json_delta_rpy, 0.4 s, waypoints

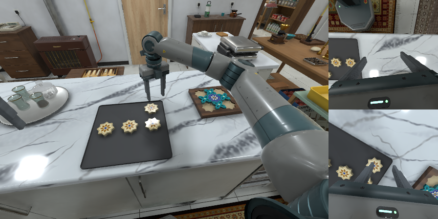R 677 -143 973, 0 0 -100, 21 -98 0, 69. L 503 379 1102, 0 0 -100, 0 100 0, 128. Base. Head -17 44. Camera 134 -22 1414, 68 -21 -70, -29 -96 0

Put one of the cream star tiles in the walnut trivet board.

{"right": {"position": {"x": -0.4, "y": 39.8, "z": -22.0}, "rotation": {"roll": 0.4, "pitch": 0.0, "yaw": 4.8}}, "left": {"rotation": {"roll": 0.0, "pitch": -0.1, "yaw": 0.0}}, "base": {"forward": 0.0, "left": -0.7, "turn_left": 0.0}, "head": {"pan": 0.1, "tilt": 0.0}}
